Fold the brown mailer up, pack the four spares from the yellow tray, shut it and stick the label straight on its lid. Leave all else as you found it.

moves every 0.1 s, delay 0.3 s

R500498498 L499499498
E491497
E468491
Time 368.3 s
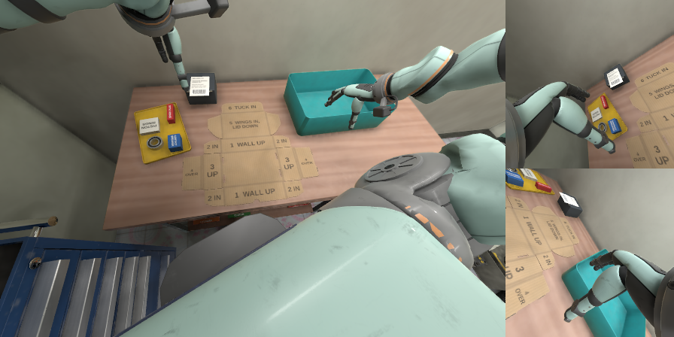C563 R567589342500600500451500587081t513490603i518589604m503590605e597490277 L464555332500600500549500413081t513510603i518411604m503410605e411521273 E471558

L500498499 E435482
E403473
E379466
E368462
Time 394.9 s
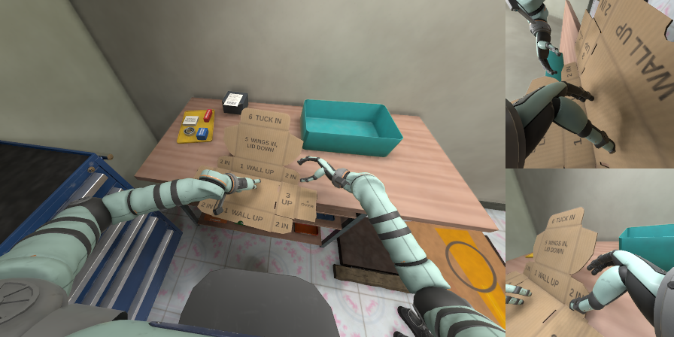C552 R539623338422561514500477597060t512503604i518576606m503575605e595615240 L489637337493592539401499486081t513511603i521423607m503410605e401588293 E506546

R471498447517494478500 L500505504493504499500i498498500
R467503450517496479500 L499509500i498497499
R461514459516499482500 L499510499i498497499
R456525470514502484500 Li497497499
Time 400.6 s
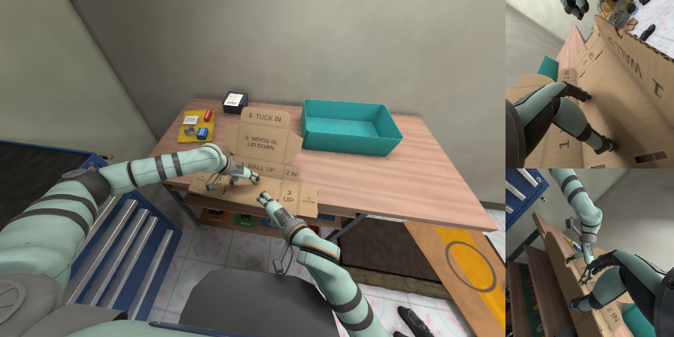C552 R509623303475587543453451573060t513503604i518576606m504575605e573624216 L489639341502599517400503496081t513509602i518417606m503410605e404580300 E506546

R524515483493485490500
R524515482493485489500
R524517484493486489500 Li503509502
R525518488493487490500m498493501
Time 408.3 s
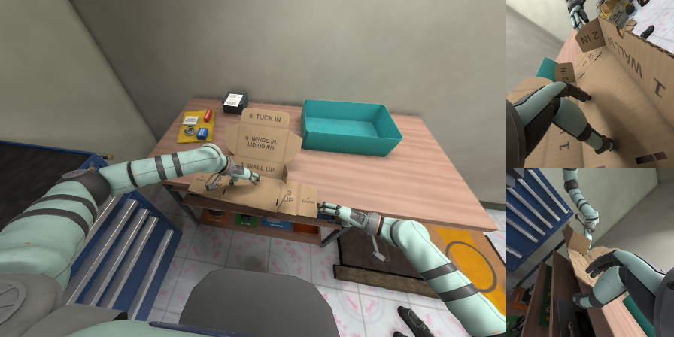C552 R561643303448578535435437544043t513512604i517568605m504567605e607606211 L489639341502598517400503497081t513509602i517418606m503410605e403580300 E506546

R489514505 Li502505501
R487500505499499499500
R491486503499497499500
R497476502499496498500
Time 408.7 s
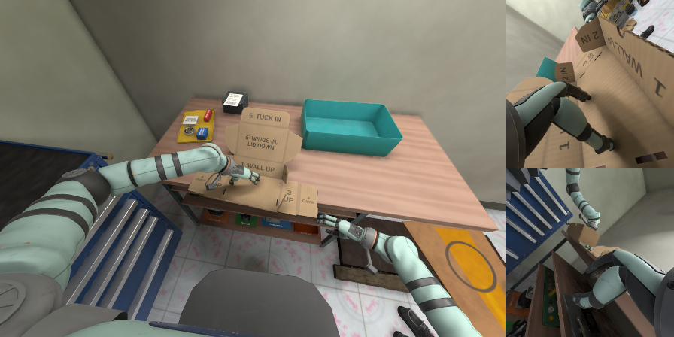C552 R560654303446576536437435542043t513512604i517568605m504567605e600612212 L489639341502599517400503497081t514509602i517418606m503410605e403580300 E506546

R498470502498496497500
R496466503498495497500
R491460505498493497500m499501500 Li502504501
R485457508498492496500
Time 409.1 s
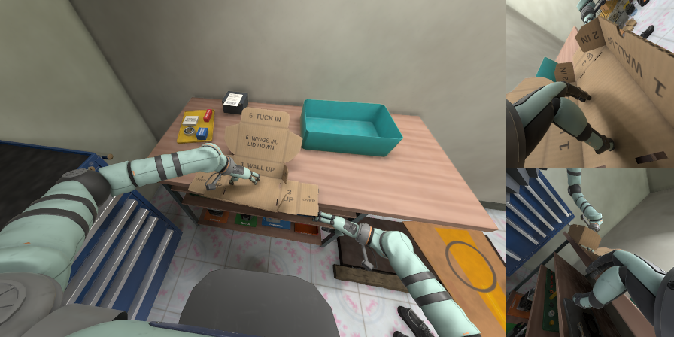C552 R557645305447579532433438540043t513512604i517568605m504567605e605609214 L489639341502599517400503497081t514509602i517418606m503410605e403580300 E506546

R479458510499492496500m499502500
R474461512500493496500m500502500
R468465513501493496500
R464471515502494496500 Li503504500
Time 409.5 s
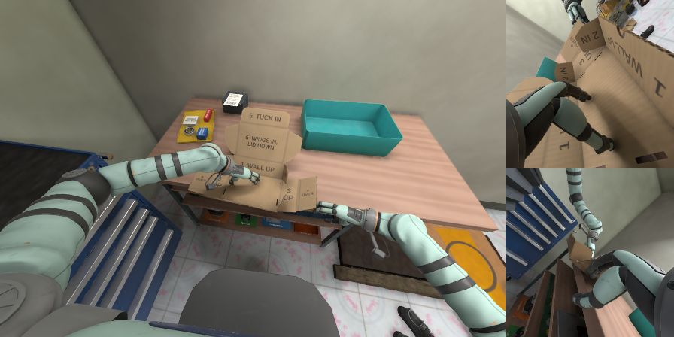C552 R550628308449583524425444534043t513512604i517568605m503567605e615600224 L489639341502599517400503497081t514508602i517418606m503410605e403580300 E506546

R461478516503495496500 Li503503500
R461485516503495497500
R468491513502496498500 Li502504501
R478495509501498498500 Li502505501
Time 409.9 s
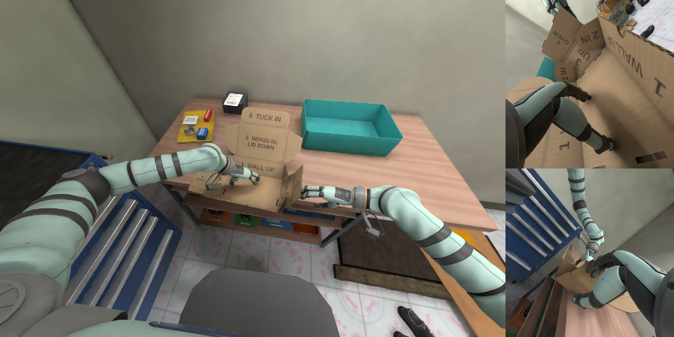C552 R537616313452585522419448526043t513511604i517568605m503567605e616596241 L489639341502599517400503497081t514508602i518418606m503410605e403580300 E506546

R489497504
Li502506501
Li501507502
Li501508502
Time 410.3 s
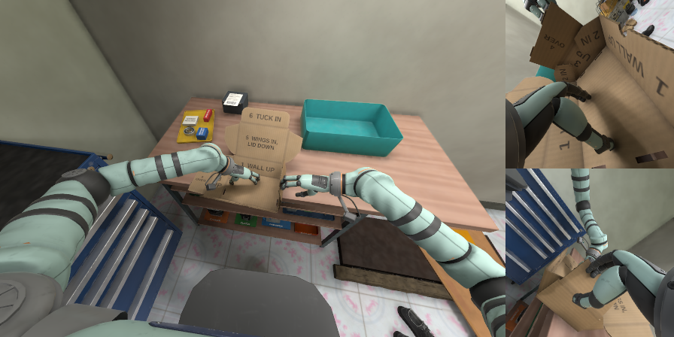C552 R525613318455586522416451521044t513511604i517568605m503568605e612597251 L489638341502599517400503496081t514508602i518417605m503410605e403580299 E506546

hold
Li501509501
Rm501501500 Li501508501
hold
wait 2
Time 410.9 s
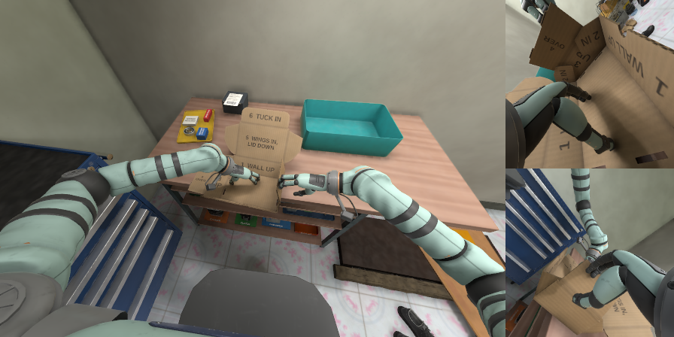C552 R525613318454586522416450521044t513511604i517568605m504568605e612597251 L489638341502599517400503497081t514509602i517418606m503410605e403580299 E506546

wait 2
R502493500497503493500t500498500i500501500m500502500
R505486499493508486500t500493500i500507500m500508500
R507481500490511481500t500487500i500512500m499516500
R508479500488513479500t500484500i500516500m499522499
R504482501489516482500t500484499i500514499m499519499
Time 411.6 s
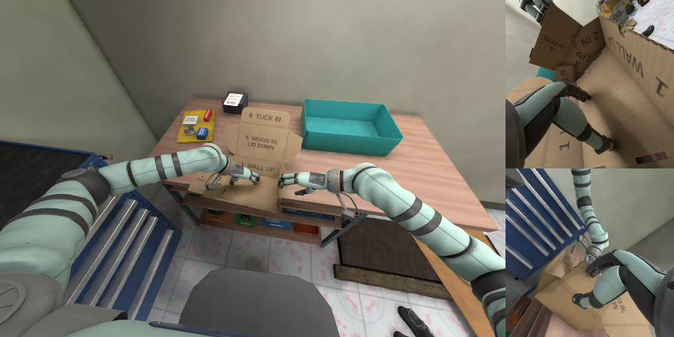C552 R527610318465592520413461528048t513509604i517570605m504570605e615591255 L489638341502599517400503497081t514509602i517418606m503410605e403580299 E506546

R497487502491519486500i500510499m500508500
R486496502492527492500i500505498m500500501 Li502508502
R475504502494536498500i500502500e471508530
R469507502495540500500m500498500e460515532
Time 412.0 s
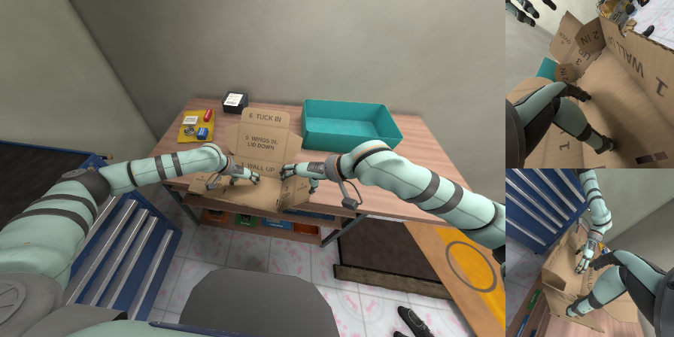C552 R529604318495599509416491553081t513491604i518587605m503592605e615576269 L489638341502599517400503497081t514509602i517418606m503410605e403580299 E506546

R468510500495541501500 Li502508501
R468520495496541500500
R469531489496539500500 Li502507501
R476538488497530500500
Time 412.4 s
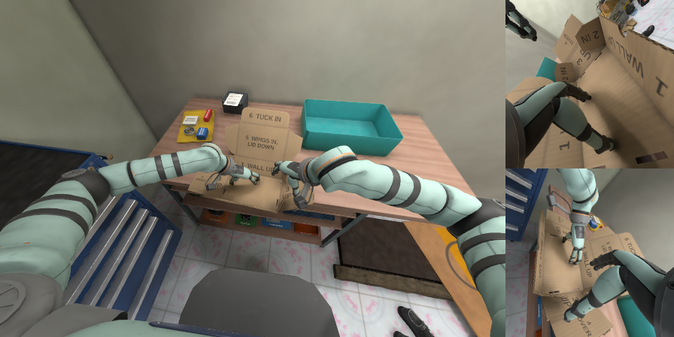C552 R518607318500600501459499591081t513489603i518589604m503589605e599580283 L489639341502599517400503497081t514509602i518418606m503410605e403580299 E506546

R485541491498519500500 Li501508501
R493542494499509500500
R499539499500503501500 Li501509502
R502527507 Li501510502
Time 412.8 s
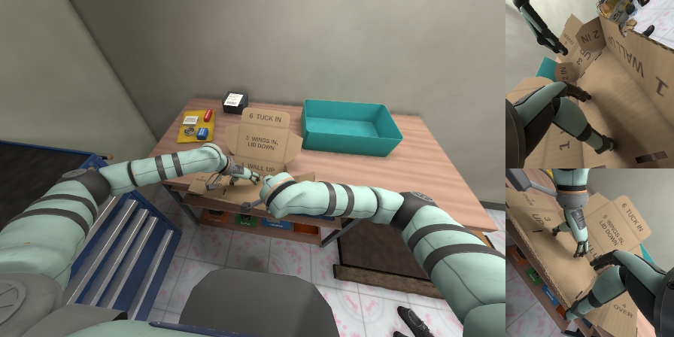C552 R508623314500600497504503600081t513489603i518589604m503589605e581590287 L489639341502599517400503497081t514508602i518418606m503410605e404580299 E506546

R504514513
R504506515 Li502508501
R504504515
R503510510t500504501
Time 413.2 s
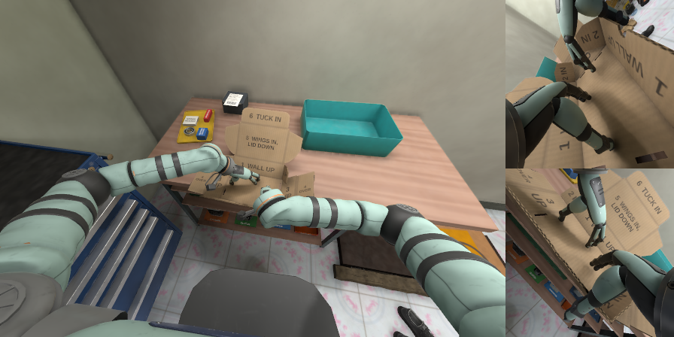C552 R508636318499600497506503600081t513487602i518589604m503589605e580594284 L489639341502598517400503497081t514508602i517418606m503410605e403580300 E506546

R502511504
R501508500t500503501 Li502509502
hold
Rm501501501
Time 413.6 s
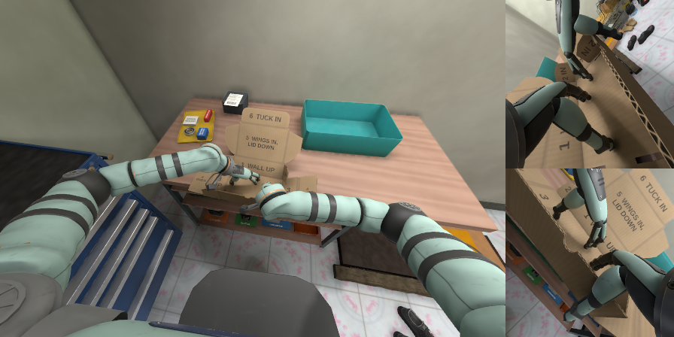C552 R508638322499600498506502600081t513489603i518589604m503588605e581594284 L489639341502598517400503497081t514508602i517418606m503410605e404580300 E506546

R501506501 Li502508501
R501506501497500500500t499501500 Li502507501
Rm501502502
hold
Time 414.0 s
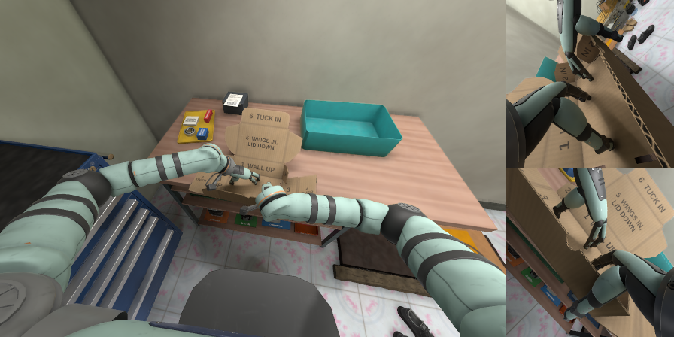C552 R508638322499600499506501600081t513490603i518589604m503589604e581594285 L489639342502598517400503496081t513508602i517418606m503410605e404580300 E506546

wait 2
Rt500500499m500504501
Li503507501
hold
Rt501502500 L499506499t501490504i502507502m500503500
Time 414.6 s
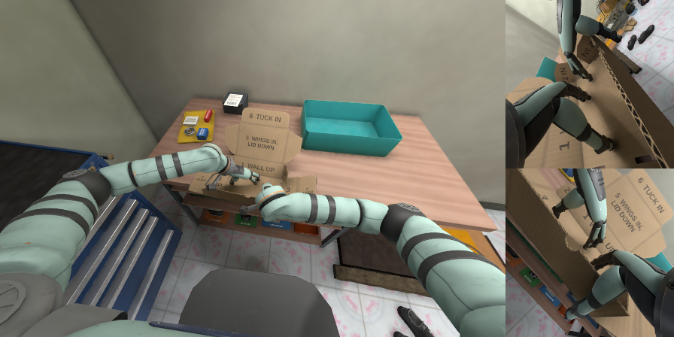C552 R508638322500600500507500600081t512491603i518589604m503588605e581594285 L489639342502598517400503497081t513508602i517418606m503410605e404580300 E506546

Rt501503501m501505500 L499496500500499501500t500488503i501505500m500509500
Rt501504501 L498484501500498501500t500489502i501503500m500512500
Rt500504501m501506500 L492475500499498500500t500496500m500511500
Rt500503501 L480474498498499499500t499499499i499500499m500505500
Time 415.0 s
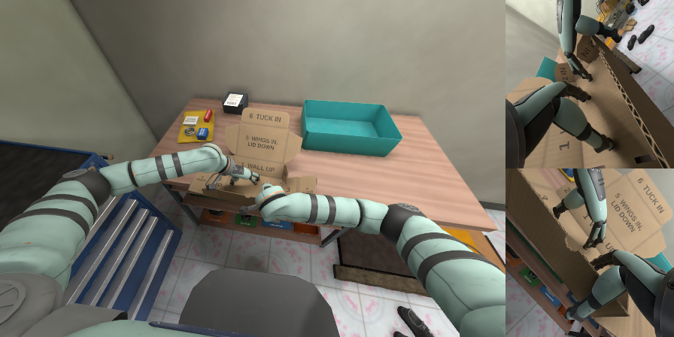C552 R508638322500600500507500600081t513492603i518589604m503588605e581594284 L488637341501599517400502495068t513500605i518423607m503416605e403580300 E506546

Rt500501500 L464476495498499497500m500503500
Rm501507500 L450479492497500496500i500502500
L444480489496500495500t500491500i500504500m500504499
L444481485496500495500t500499500i500502500m500501500
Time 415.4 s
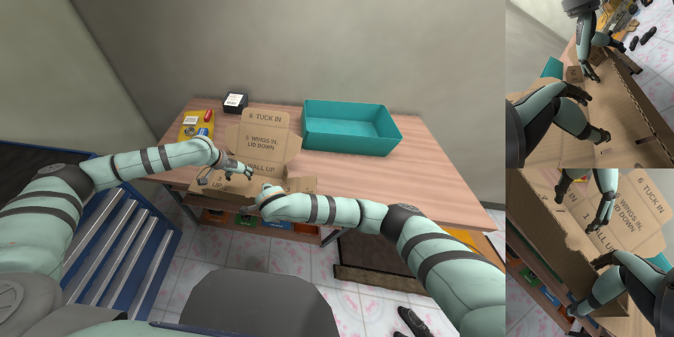C552 R508638322500600500507500600081t514495603i518589604m503588605e580594284 L479627340503599516400504493062t513497604i518423606m503423605e394572297 E506546

Rm501508500 L452485474497499494500t500501500m500499500
L461491463498498493500
L472497461499499493500i500499500m500499500
Rm501509500 L483504467499499495500
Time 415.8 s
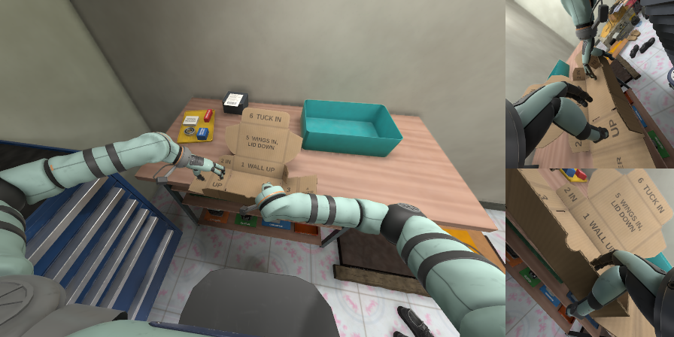C552 R509638322500600500507500600081t514495603i518589604m503588605e581594284 L456619332511599511401512492057t512495604i518425606m503425605e377562280 E506546

L491516482499499497500
Rt499500500 L497526496
Rm501507499 L500526504
L500520509
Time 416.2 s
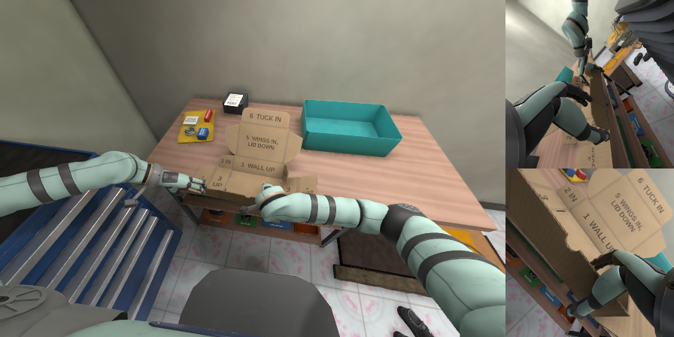C552 R509638322500600500507500600081t514495603i518589604m503590606e581594285 L447623318520597511403521490059t512496604i518424606m503424605e369557267 E506546

Rm501506499 L499512520500502501500
L500506529500504501500
Rm501504500 L507503533500506501500
Rt500499501m501501501 L514503532500508502500
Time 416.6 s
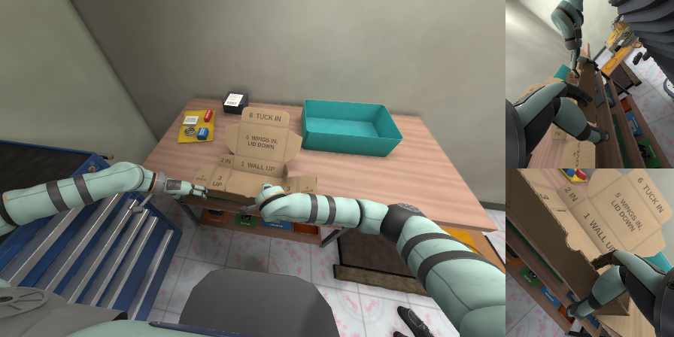C552 R509638322500600500507500600081t513494603i518589604m503593605e581594284 L447631325520598510402520492059t512497604i518424606m503424605e371566268 E506546

Rt500497501m501498502 L523503526500508503500
Rt500496500m501494502 L530502518499507503500
Rm501490503 L534500508498506505500
Rm501486504 L536500499497506507500m499497500
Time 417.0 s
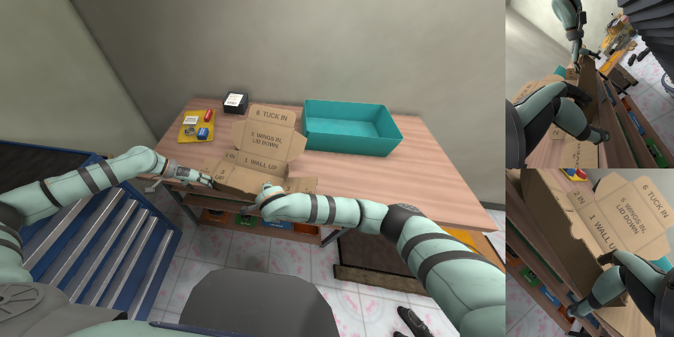C552 R509639322500600500507500600081t513493604i518590604m504601603e581594284 L452633335519598508402518502059t512497604i518424606m504426605e380574280 E506546

Rt500499500i500497501m501484504 L534500489496506507500m499496500
Rt500499500m501482504 L529499481495505507500e515495518
Ri500497501m501480504e500497503 L521499477496504507500
Ri500497501m501479504 L513500480497502505500m500498500
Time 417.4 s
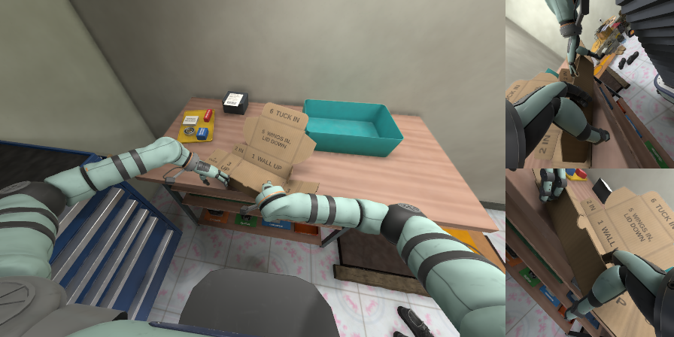C552 R509639322500600500507500600081t513490603i518591603m503601603e581594283 L466634335511599501401510512059t512497604i518424606m504426605e390575290 E506546

Rm501479503 L500499498500500500500m500499500
Rm501479503 L488498516503497495500
Rm501479503 L476498522505495492500
Ri501499500m501480503 L469497520505493492500m499500500
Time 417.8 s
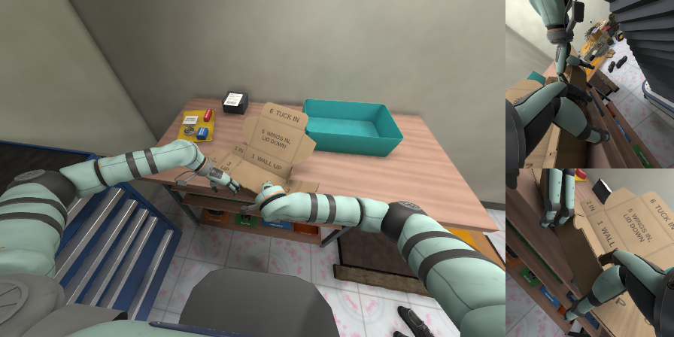C552 R508638322500600500507500600081t513489603i518589604m503595603e581593284 L471634329504600498401505515060t512497604i518424606m504423605e391573293 E506546

Ri501500500 L469496514502490493500m499501500
Ri500501500m501483503 L472496509498486495500
Ri500502500 L474495507493481497500m499501500
L475494508489476499500
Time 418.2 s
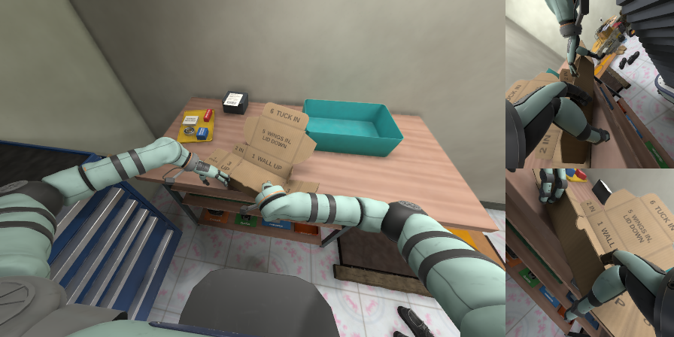C552 R509638322500600500507500600081t513490603i518588604m504587604e581593284 L458633338517599504401517502060t512497604i518424606m503423605e385575286 E506546

Rm501487503 L479496514489474499500m500501500
L485499521490473500500e498489503
Rm501488503 L489501527491472501500e503490509
L493501531492473501500e507493513
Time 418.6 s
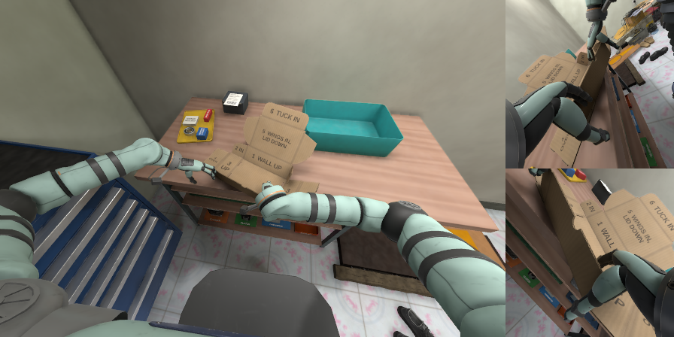C552 R509638322500600500507500600081t513489603i518589604m504587605e581593284 L449631342519598497407517469060t512497604i518424606m503424605e380571281 E506546

Rm501489503 L500503535492479501500e515498520
L505505538491485501500
Rm501490502 L511507542490491502500
L517507541489497502500
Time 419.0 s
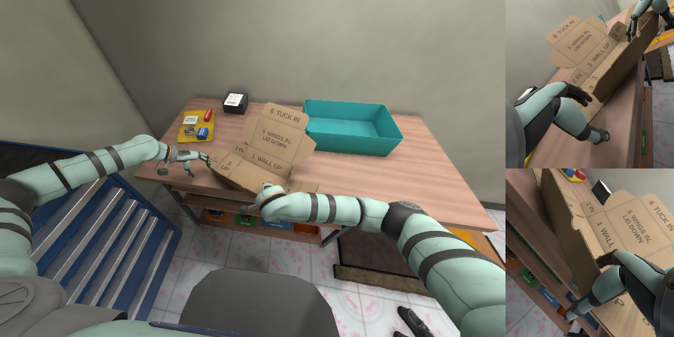C552 R509638322500600501507499600081t513489603i518588605m504587606e581593285 L445633356521597490426509434059t512497604i518424606m503425605e384568288 E506546

Rm500491502 L524505525492500501500
L526503508497501501500
Rm500493502 L516501500
hold
